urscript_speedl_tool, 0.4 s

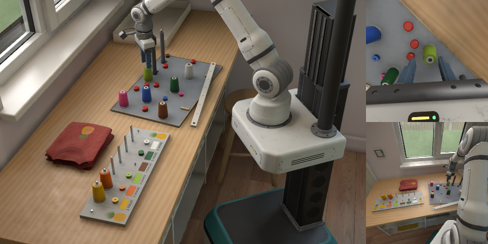R -176 1074 1858, 0 100 0, -41 0 91, 45. Base. Camera 1176, -1 60 80, 100 2 0

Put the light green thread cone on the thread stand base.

speedl(in_tool([-0.007, 0.012, 0.005, 0.01, 0.00, -0.02]), a=5)
rq_move(150)
set_base([0.000, 0.000, 0.000])
